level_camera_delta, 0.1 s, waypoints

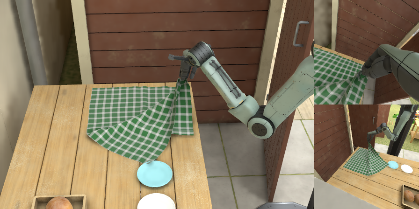R 108 1039 1509, -19 97 16, 13 -13 98, 0, tips 19 48 150, 28 59 150, 5 61 151, -17 59 146. Camera 1225, 0 62 78, 100 0 0

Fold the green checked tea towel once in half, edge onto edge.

R503559556493510492500t501511497i499495498m500496498r500500500
